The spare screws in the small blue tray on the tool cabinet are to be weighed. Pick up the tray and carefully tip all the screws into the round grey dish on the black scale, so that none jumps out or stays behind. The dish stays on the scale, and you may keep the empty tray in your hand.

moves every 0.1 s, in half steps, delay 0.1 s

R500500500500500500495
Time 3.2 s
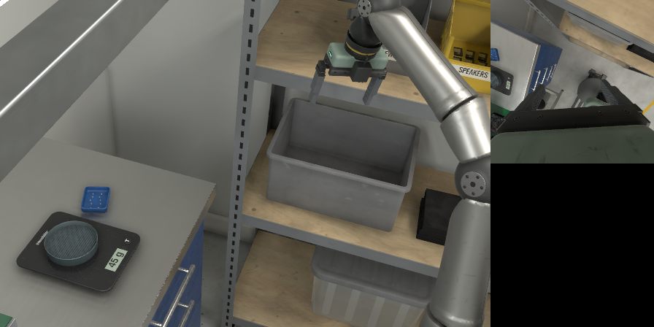C541 R564680514487599509597511520110e615664441

R485502507507502501500
R463504519516504501500
R432506529528506503500
R404508540540506506500
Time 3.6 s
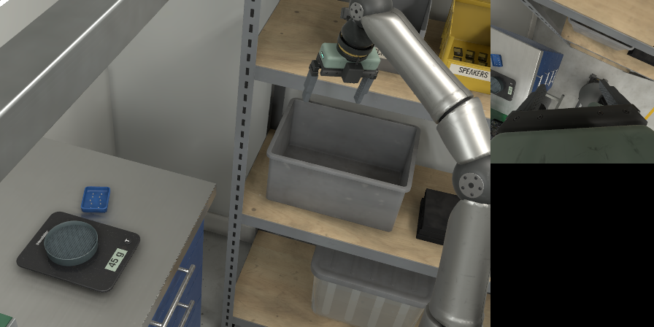C541 R558681517487598517598510519105e613664441

R386508535545502508500
R382510530545498512500
R381510524543494513500
R378510517542490514500
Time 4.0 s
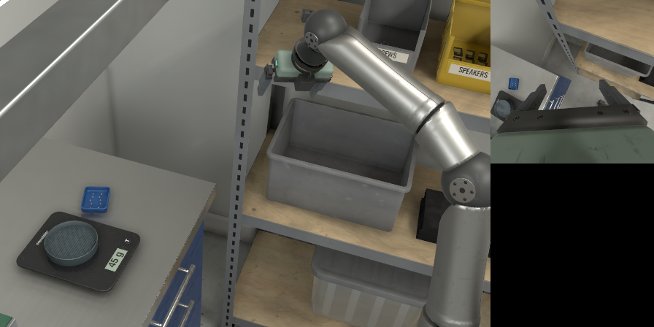C541 R534683524480586547597510521105e608663438

R375512511541488517500e481502502
R379514505539484517500
R377516501536480516500
R378518497534478517500
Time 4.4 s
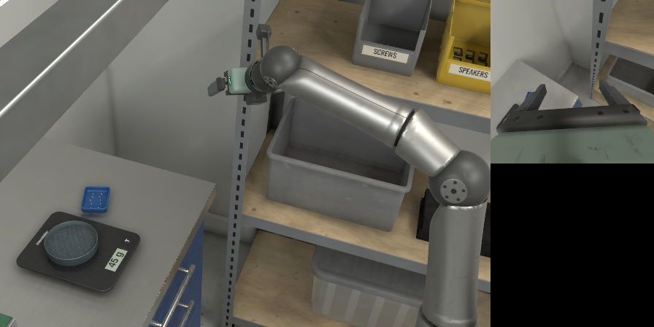C541 R507686526466566567593513535105e603664439

R378522494533476515500
R379524490531474514500
R380530487531470514500
R382534484528466513500e458522533
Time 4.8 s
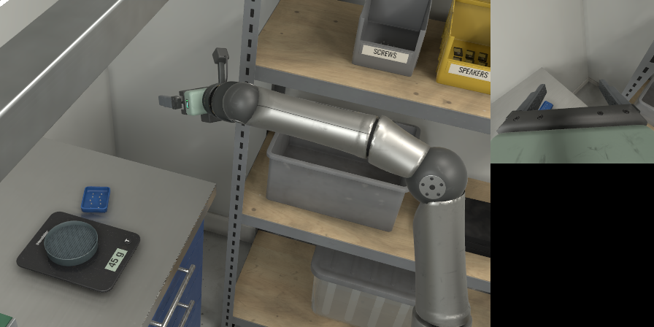C541 R477692525444542572581511557105e592667445

R384540478525462511500e457528540
R389550478524460509500e453534541
R395560473520456504500e455540550
R402572473517452499500
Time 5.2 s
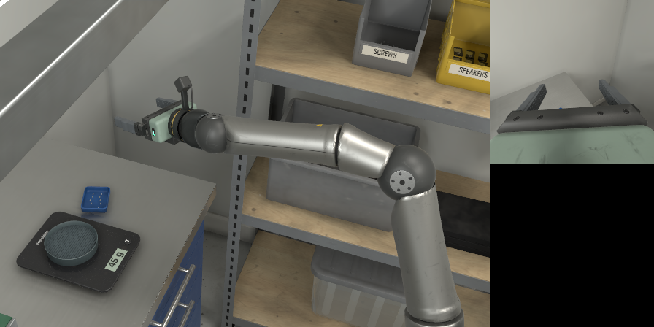C541 R452702519422527557560504580105e582675454

R416582475513450494500
R433596474505448487500
R456600476500448480500e433526489
R479602479496450473500e436526485
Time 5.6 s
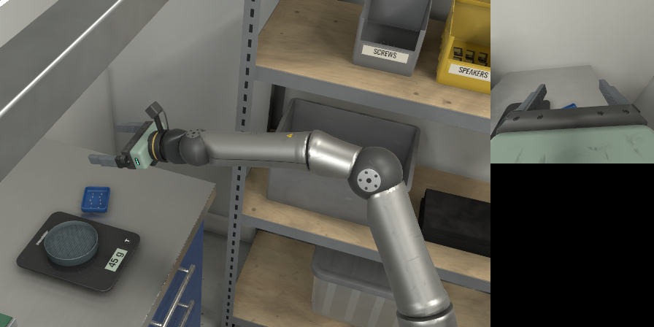C541 R438720514410531530530496595105e574682461

R504600489495460469500
R516586492493468470500
R521568497492478473500
R520550500493484479500
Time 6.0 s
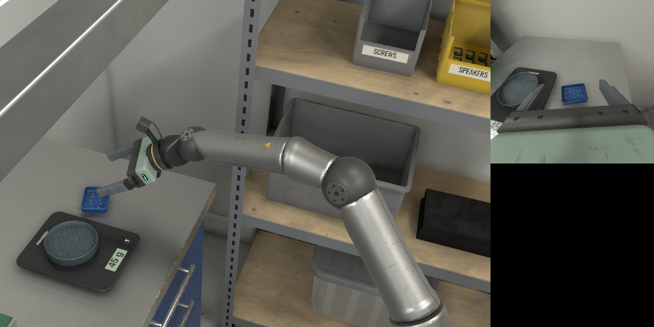C541 R440742512415553501500498600105e562690460

R514528498497490488500
hold
R499500498499500498500
R500500500
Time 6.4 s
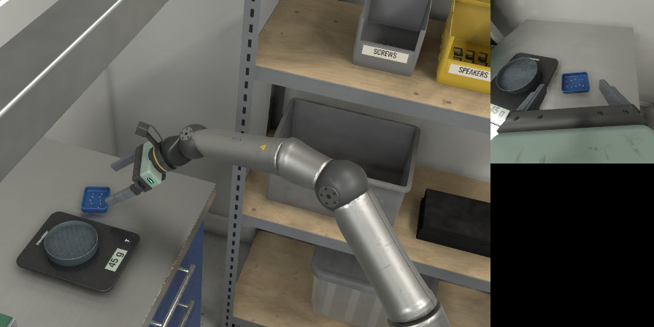C541 R442745511418557496495500600105e561691461

R500500500500500500488
R493508503
R482522504
R473536504
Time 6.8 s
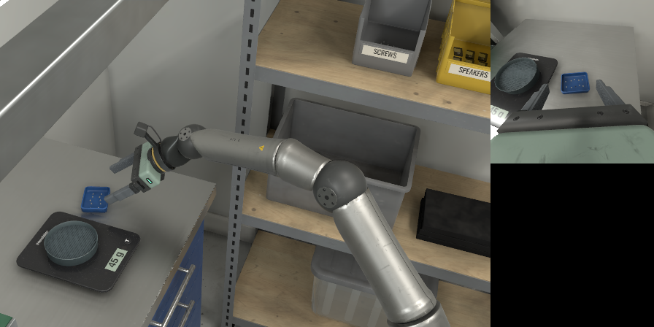C541 R440747512418558496495500600093e560692461

R469542503
R470542503500502500500
R478532501
R487520500
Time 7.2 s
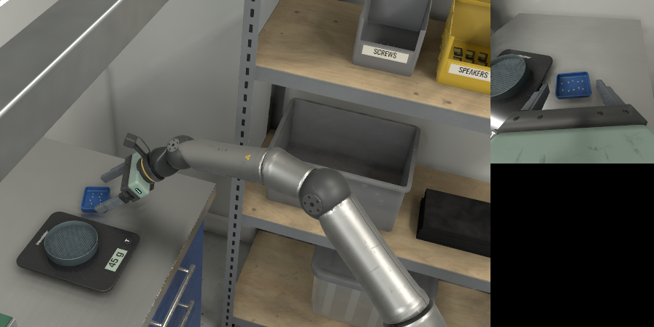C541 R434755512418558497496500600093e554699463

R493514499
R496506500
hold
hold
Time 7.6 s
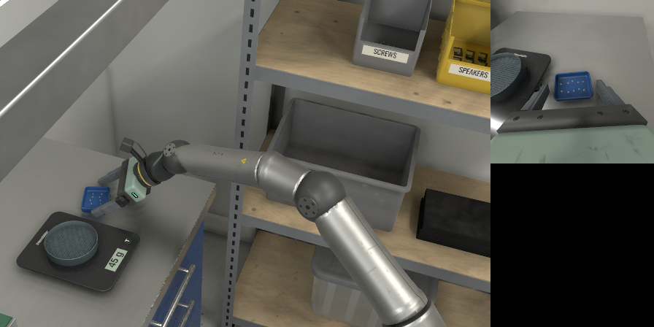C541 R433758512418558497496500600093e552701464

R500500500500500500472
hold
hold
hold
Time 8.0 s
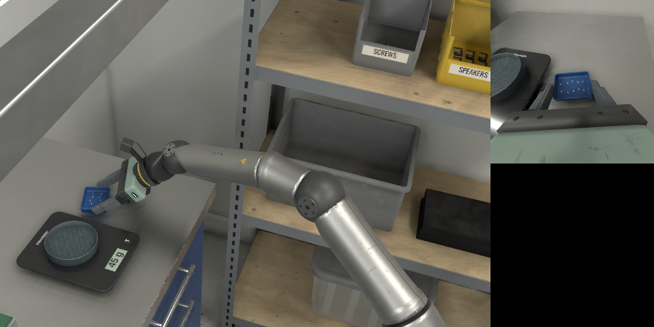C541 R433758512418558497496500600074e552701464

R500498500
R500486500
R500472500
R502454499
R500444500
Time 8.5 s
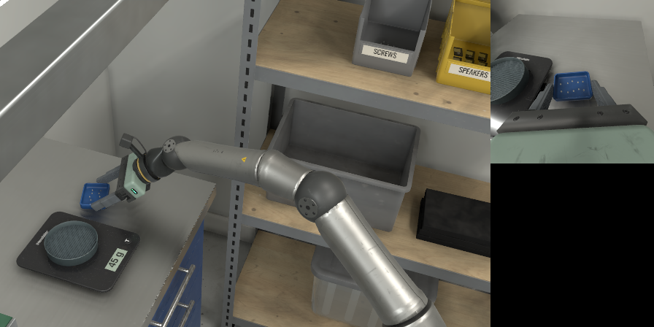C541 R433754512418558497496500600074e552700463

R500448500
R500462500
R500478500
hold
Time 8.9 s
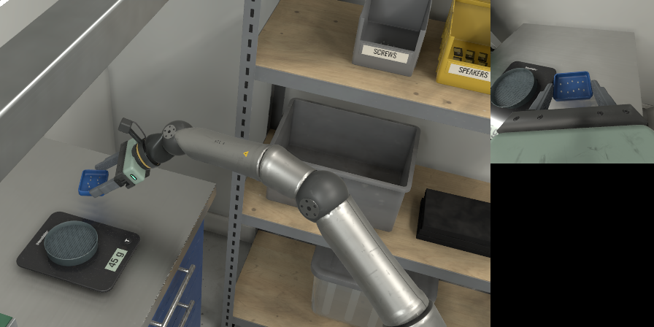C541 R433743512418558497496500600074e552698460

hold
hold
R502500475
R502500446e519464480
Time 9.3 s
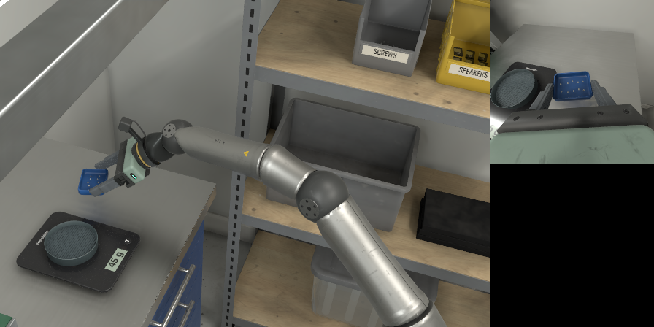C541 R433743512418558497496500600074e552698460

R504498417
R505502401500500500500
R504500388498500501500
R503498391494502501500
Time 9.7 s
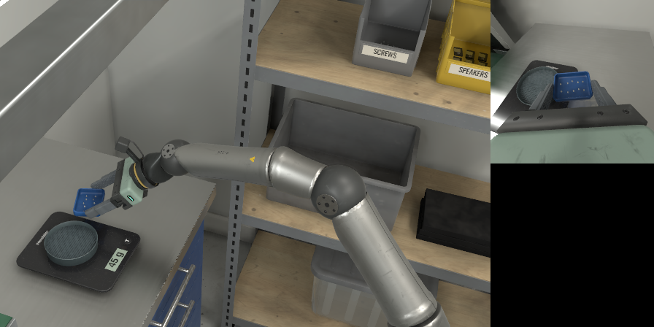C541 R434743489418557497496500600074e559685450

R502496400484510499500
R500492410477516497500
R497490431472520497500
R495490452469522499500
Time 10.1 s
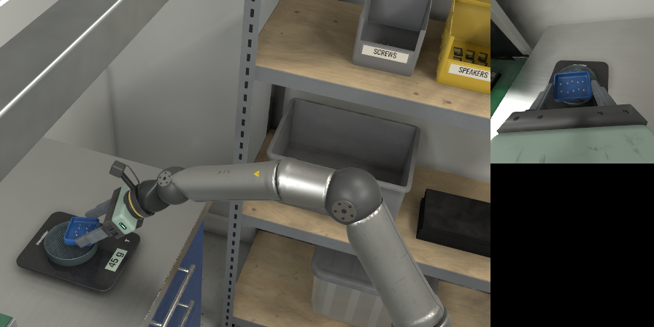C541 R434742471418557497505513599074e561679442

R494490468469522499500
R494492478469520499500
R494490487471520498500
R493490494471522498500
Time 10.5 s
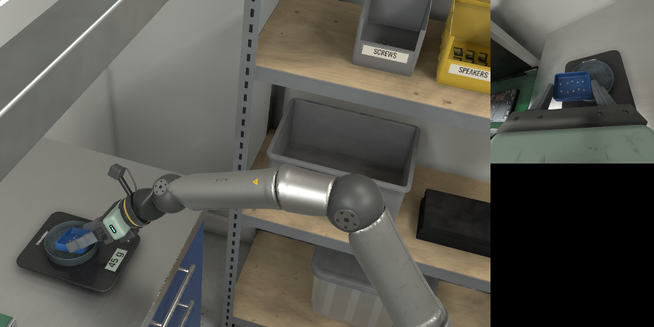C541 R433740465418557496522536591074e560677436

R491492495469522499500
R493494499469522499500
R494494501471522498500
R493496499471522498500
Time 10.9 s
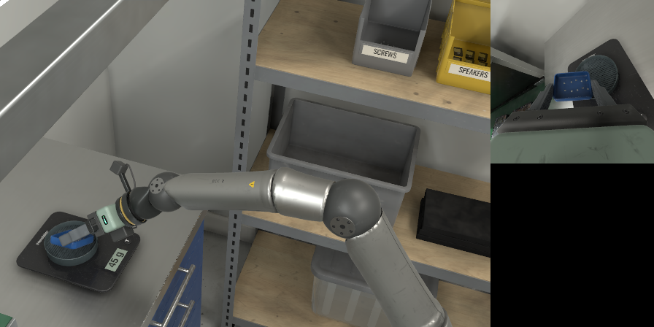C541 R431738464418557497536556575074e559677433

R492498502469520499500
R493498503470520501500
R494500505470522501500
R493502503469522499500
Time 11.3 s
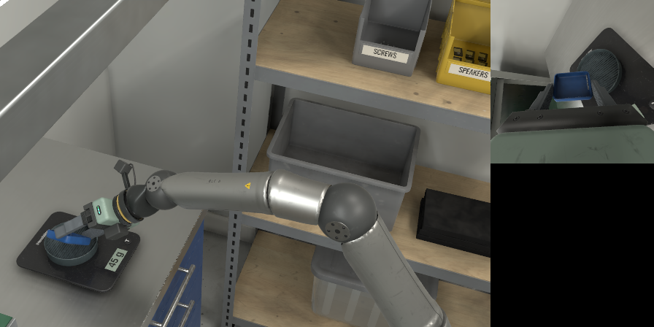C541 R429738465418557497548572549074e556678431

R493502503471522498500
R494502505471522498500
R494500507469522499500e494508505
R493502510469522499500
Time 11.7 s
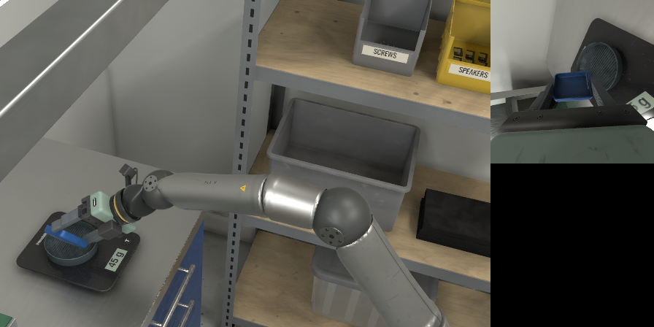C541 R428738465418557497555580526074e555679430

R495504509469520499500
R494504505471520498500
R495504509471522500500
R496504511471522500500
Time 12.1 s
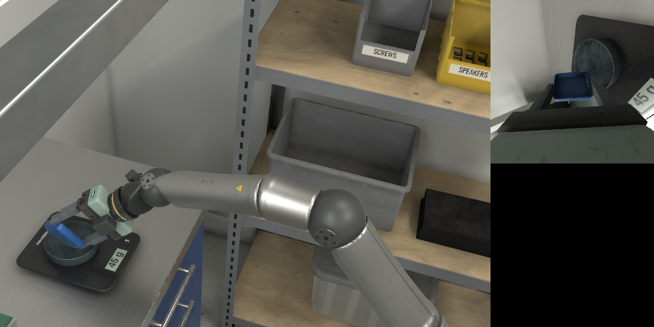C541 R427739467418558497558582497074e553681430

R497504512471520500500
R496504511471518500500
R498502510472518502500
R500502509471518504500
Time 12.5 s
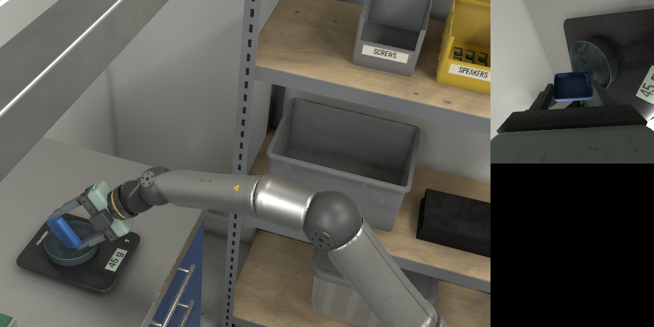C541 R426740470418557497555578471074e551682431

R501502511472518506500
R501502511473518508500
R502500510473518508500
R503500512471516509500
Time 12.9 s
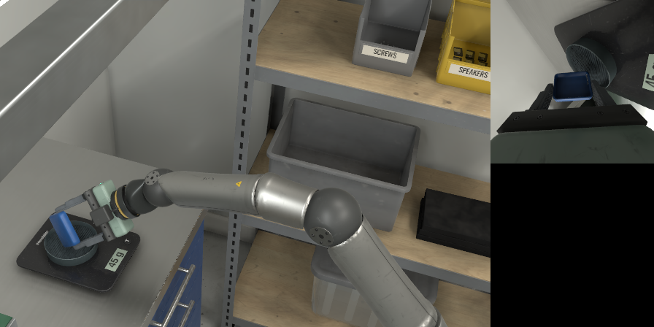C541 R426740472414551497544571445074e552682433

R503500512472514511500
R505502511472514511500
R505502511470514512500
R505504511471514513500
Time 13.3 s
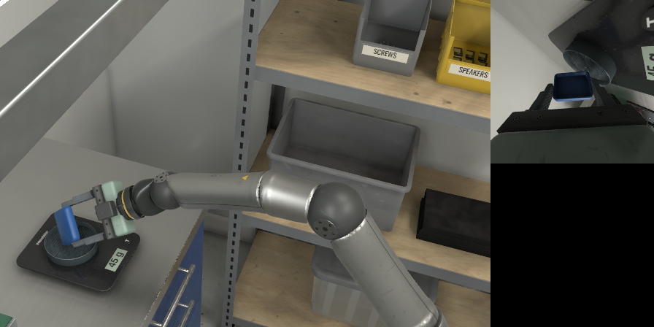C541 R427740474410544496533561428074e554682436

R505504511469514514500
R508504512469512514500
R508502512469510514500
R506498508468510517500
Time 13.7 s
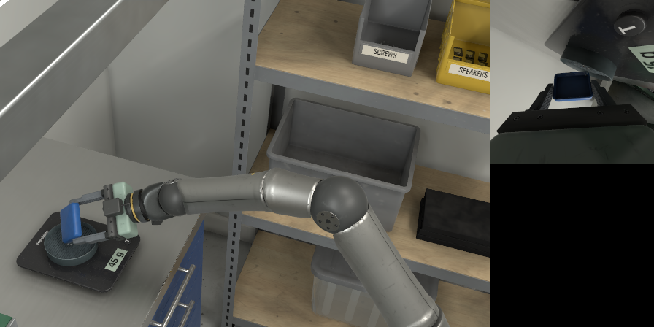C541 R428741477405532496518542411074e556683441

R506496508474508514500
R505498506481506511500
R503498505489502505500
R501500502496500502500
